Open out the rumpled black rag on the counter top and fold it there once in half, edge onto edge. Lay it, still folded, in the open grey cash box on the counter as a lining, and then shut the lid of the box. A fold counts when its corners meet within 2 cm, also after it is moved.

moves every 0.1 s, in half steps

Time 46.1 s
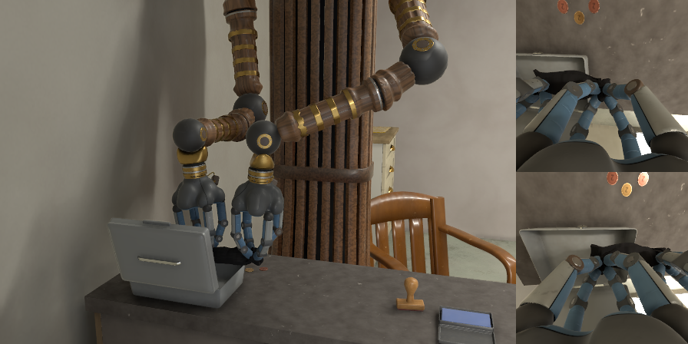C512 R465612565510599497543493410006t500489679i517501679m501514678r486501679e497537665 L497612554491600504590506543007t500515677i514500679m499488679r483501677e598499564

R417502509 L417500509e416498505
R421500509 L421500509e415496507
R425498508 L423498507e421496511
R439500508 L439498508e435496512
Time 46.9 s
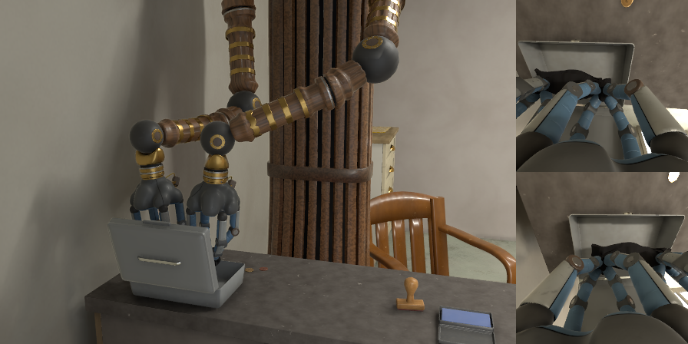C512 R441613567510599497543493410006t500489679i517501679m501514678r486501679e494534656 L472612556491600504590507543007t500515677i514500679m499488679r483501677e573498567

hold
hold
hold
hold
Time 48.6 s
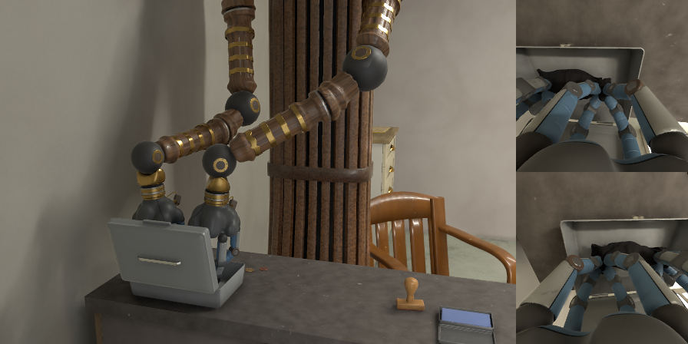C512 R442627568511599496541492409006t500489679i517501679m501514678r486501679e492534655 L472627557489599504590508542007t500515677i514500679m499488679r483501677e567503574

R502526502 L502528502e477508517
R502520502 L502522504e481508517
R502510502 L504510502
hold
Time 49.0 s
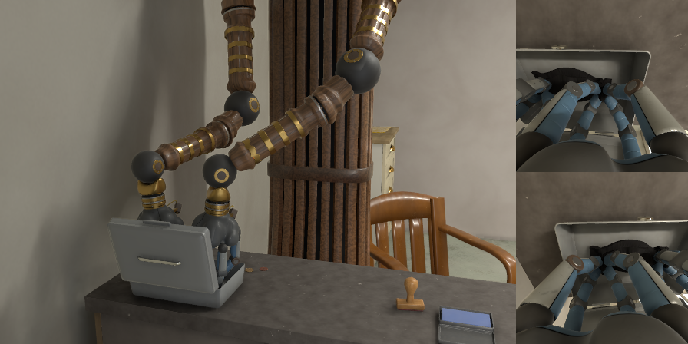C512 R441632568511599496541492409006t500489679i517501679m501514678r486501679e491534654 L472632557489599504591508542007t500515677i514500679m499488679r483501677e565505576

hold
hold
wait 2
R502500502t500528479i461499469m499462470r539499469 Lt500477483i461500468m501537468r536499472
R502500502500500502500t500507491i482499486m499484487r517499486 L500498502t500494493i483500486m501515486r516499488
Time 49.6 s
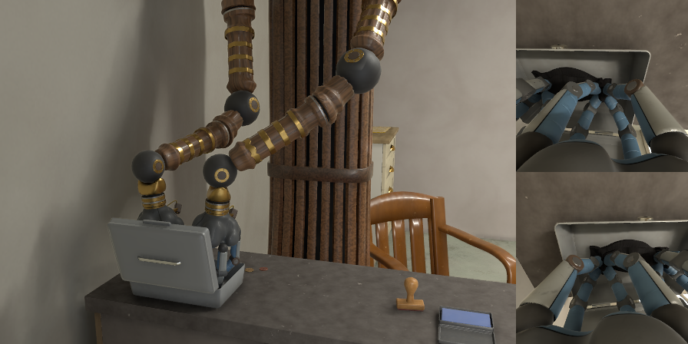C512 R441632568511599496541492409006t500489679i517501679m501514678r486501679e491534654 L472632557489599504590508542008t500515677i514500679m499488679r483501677e565505576

Rt500483498i510499497m499512498r488499497 Lt500515500i512500498m501486498r490499499
Rt500476500i520500500m499523501r478500500 L502498502t500522503i523500501m501476501r480499502
R502496502t500475502i523501502m499527503r475501502 Lt500523504i525500502m501473502r478499503
Rt500487502i515500503m500517503r484501503 L502496502t500512502i517500502m501483502r485500502
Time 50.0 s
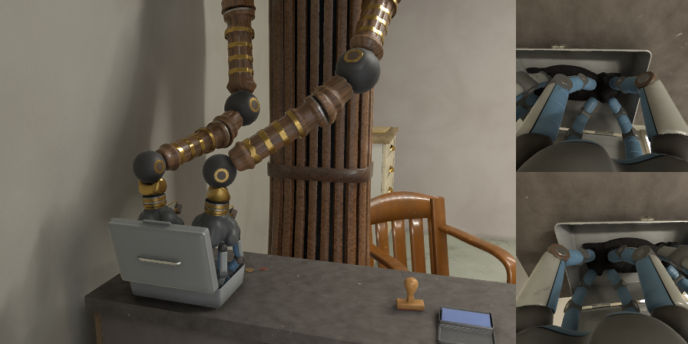C512 R441632568510599496541492409047t500465678i533500678m500532678r467500677e492534655 L472632557489599504590508542048t500535679i533500678m500467678r467500678e564505576

R502494500t500497500i505500501m500505501r494500501 L502494502t500502500i505500501m500495501r496500501
R500492502i499500500m500499500r498499501 L504492502
R500490502t500507498i491500497m500491497r507499498 L504488502t500494497i492500497m500507497r508500497
R502488502502500500500t500512496i483500494m500483494r516500494 L502486500t500486495i481500492m500518492r519500492
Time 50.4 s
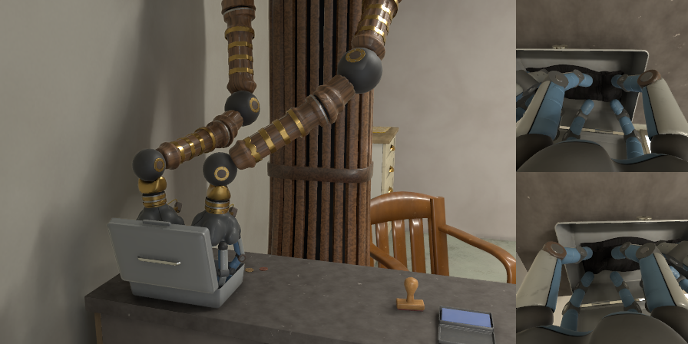C512 R441631568510599496542492409055t500462678i537500678m500537678r462500678e492534655 L472631557489599504590508542056t500538679i538500679m500462679r462500679e566504576

R502484502t500514494i480500491m500480491r521500491 L504486500500498498500t500501501i501500501m500499501r499500501
R502482502500500502500t500495502i507500503m500507503r493500503 L504484502
R502480502r486500506 L502480502i510500504
R502476502t500490504 L504476502r496500501
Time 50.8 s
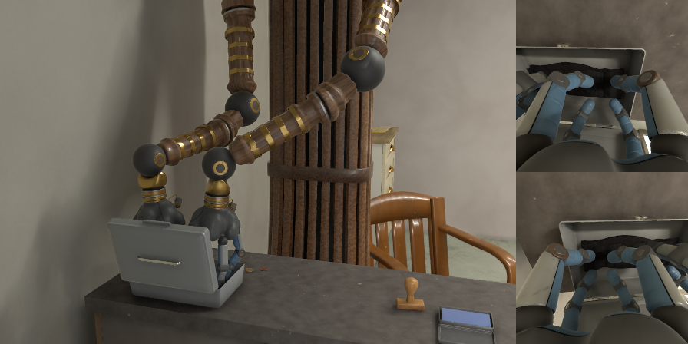C512 R441627568509600497541493409046t500466678i531500677m500531677r468500677e492535656 L472627557490599504590507543053t500537679i536500679m500464679r464500679e567503574

R500472504500500502500e509496490 L504472502498500498500
R500468504502500502500e508496492 L504468500
R502464506502500504500e504500498 L506462504498502496500
R497462510504500506500 L510460505498500494500
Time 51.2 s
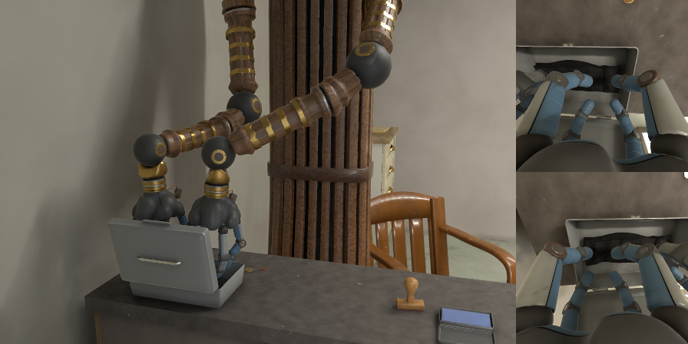C512 R441621569508600497542494409054t500463679i537500679m500537679r463500679e493535657 L473622557491600503590507542055t500537679i537500679m500463679r463500679e570501571

R497458512504500508500 L512458507498500492500e499478482
R497456512504500508500 L512456509498500492500e495476480
R497458510502500506500 L510456507498500492500
R499462510502500506500 L510462507498500492500
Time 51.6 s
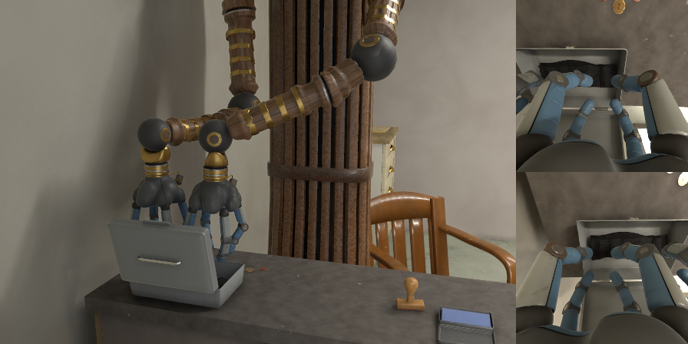C512 R440611571502600499542499409054t500463679i537500679m500537679r463500679e493536661 L475611558497600501591502542055t500537679i537500679m500463679r463500679e571497566

R500476508 L506476502
hold
hold
hold
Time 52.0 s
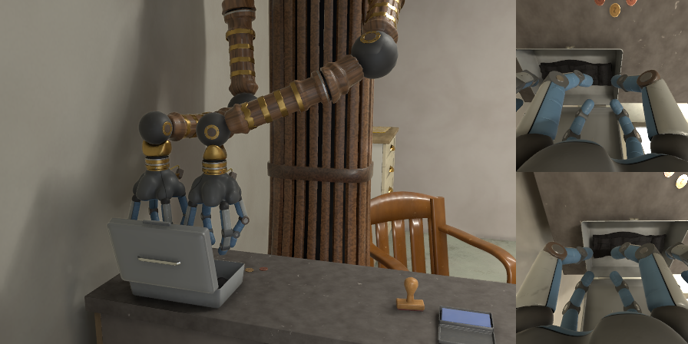C512 R439608572500600500542500409054t500463679i537500679m500537679r463500679e493536662 L476608558500600500591500542055t500537679i537500679m500463679r463500679e571495565

L502498502
hold
R504498502
hold
L502498502
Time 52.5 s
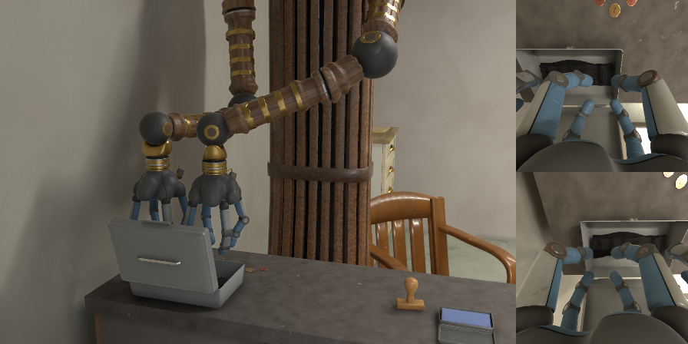C512 R440608572500600500542500409054t500463679i537500679m500537679r463500679e493536662 L476608558500600500591500542055t500537679i537500679m500463679r463500679e571495565

R502498502
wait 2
R495494512 L494488498496500502500t500506500i506500500m500494500r494500500
R488490525 L484476493492500502500t500511500i511500500m500489500r489500500
R478488541 L473464488490500503500t500515500i516500500m500484500r484500500
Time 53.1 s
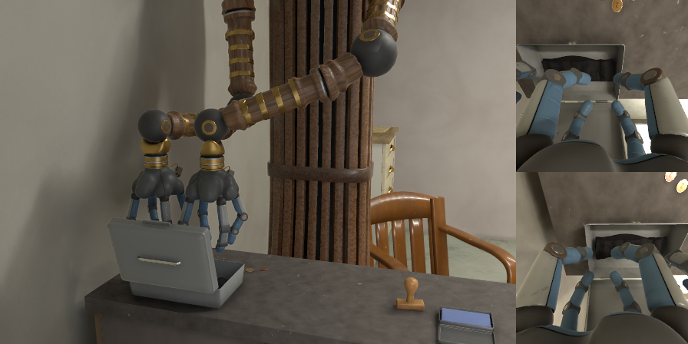C512 R438607575500600500542500409054t500463679i537500679m500537679r463500679e492537664 L473605557499600497591503542071t500546679i544500679m500455679r456500679e571494565

R467484552500498500500 L465458484488500505500t500516500i518500500m500483500r482500500
R460482564 L463456482486500505500
R458480568 L463456482484500505500t500506500i507500500m500493500e473472490
R460480564 L463454480484500505500
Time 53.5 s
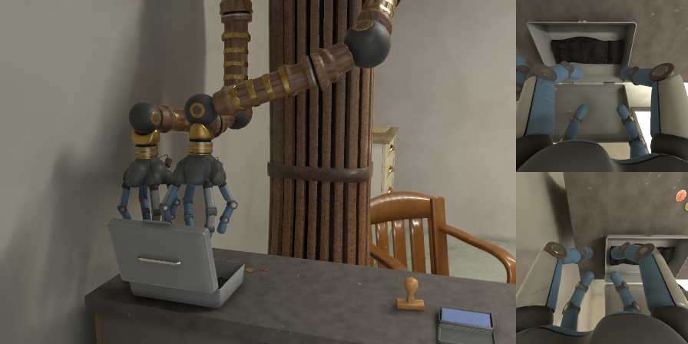C512 R428603589500600500543500410054t500463679i537500679m500537679r463500679e486540676 L464595552495599485590511541098t500559679i559500679m500441679r441500679e567489563

R467482554 L463454480486500505500
R478486541 L463454482486500505500
R486490525500498500500 L465456480486500505500
R495496514 L465456480486500505500
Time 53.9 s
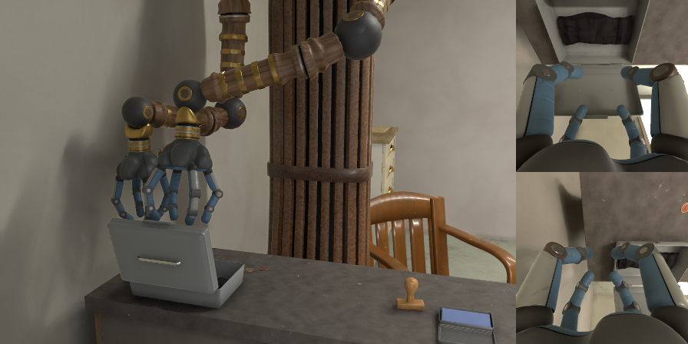C512 R423601596500600500543500410054t500463679i537500679m500537679r463500679e481540683 L455586547491596475590518540099t500559679i559500679m500441679r440500679e561484562

L467456482486500505500e472474496
L473464486488500505500
L483474491492500504500
L494486496
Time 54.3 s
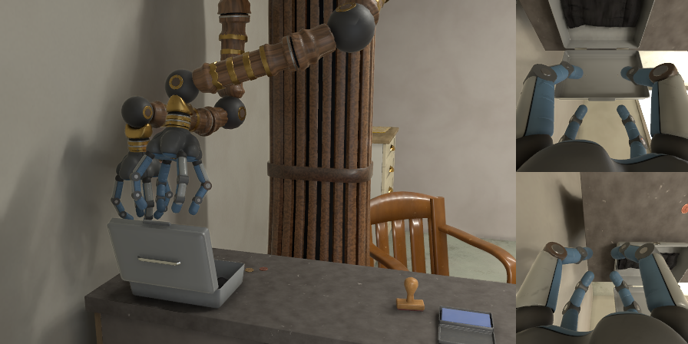C512 R423601596500600500543500410054t500463679i537500679m500537679r463500679e481540684 L450579544489594468589524539099t500559679i559500679m500441679r440500679e557480561

hold
hold
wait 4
L504500500
hold
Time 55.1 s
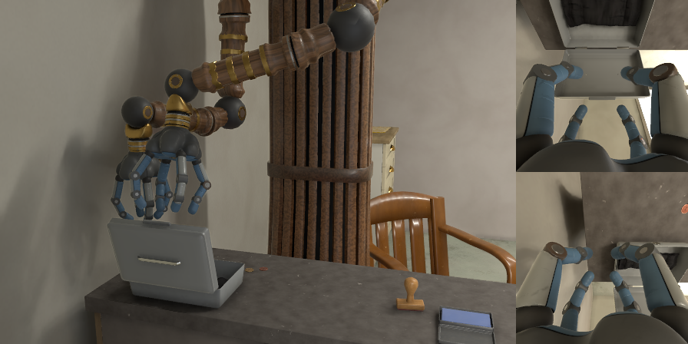C512 R423601596500600500543500410054t500463679i537500679m500537679r463500679e481540684 L450579543489594468589524538099t500559679i559500679m500441679r440500679e557480561

hold
hold
L499502488
L492510471
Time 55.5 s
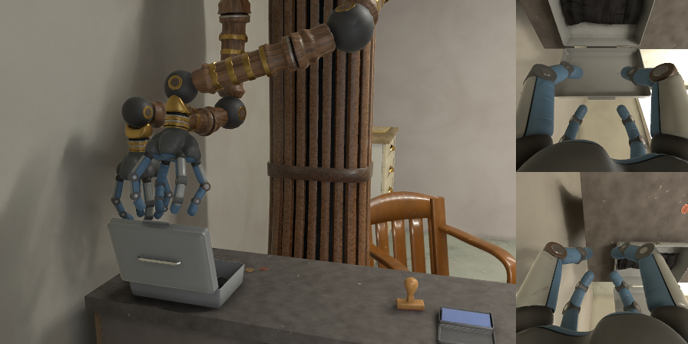C512 R423601596500600500543500410054t500463679i537500679m500537679r463500679e481540684 L449580541489594468589524538099t500559679i560500679m500441679r440500679e557480561

L487516455
R502498502 L483522449500500502500
L489532455e469504518
L492540469498500502500
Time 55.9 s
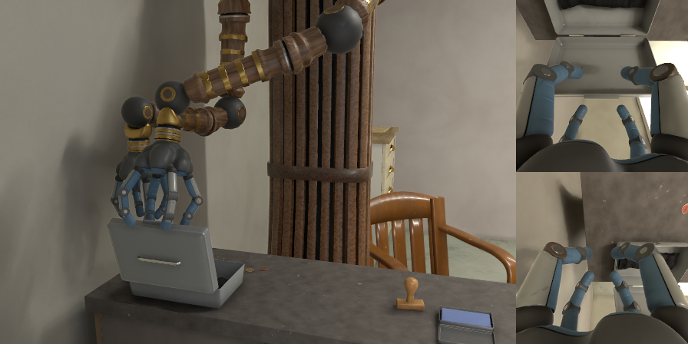C512 R423601596500600500543500410054t500463679i537500679m500537679r463500679e481540684 L445586531489594468589524539099t500559679i560500679m500441679r440500679e551481564

L499544486
L504544504
L507532516
L513518525
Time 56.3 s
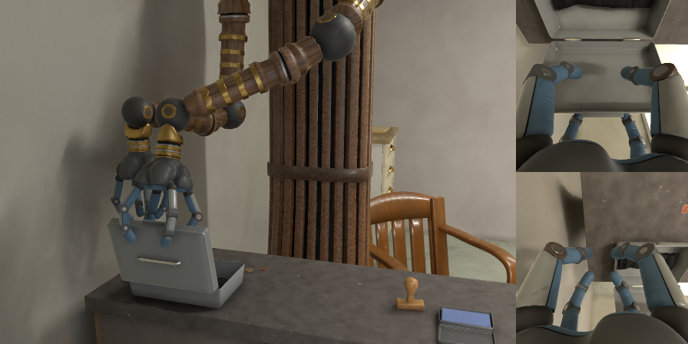C512 R423601596500600500544500410054t500463679i537500679m500537679r463500679e481540684 L445595532488594467589524539099t500559679i560500679m500441679r440500679e548485569

L514502527
L514490531
L514486533e513496491
L514486535498500500500e513496491
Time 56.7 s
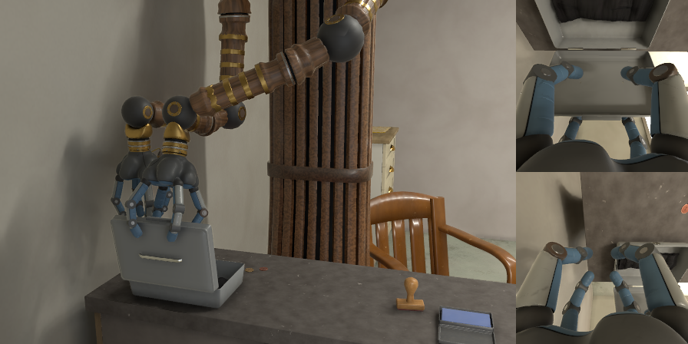C512 R423601596500600500543500410054t500463679i537500679m500537679r463500679e481540684 L448593538488594467589525538100t500559679i560500679m500440679r440500679e552486567

L515486543496500502500e516502493
L519488549496500502500e518506493
L521490553496500502500m501500500r501501500e516508495
L521494553494500502500e516510499
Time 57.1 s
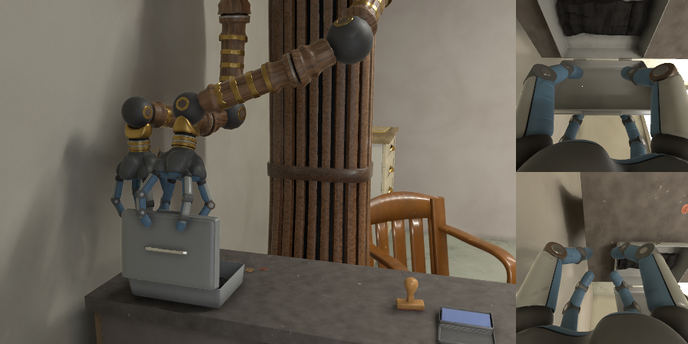C512 R423601596500600500543500410054t500463679i537500679m500537679r463500679e481541684 L452591549486592464588528537100t500559679i560500679m500440679r440500679e557487565

L523500553492500502500e512512505
L523506555492498502500r501500500e512514507
L521512553492498504500
L519520547490500503500
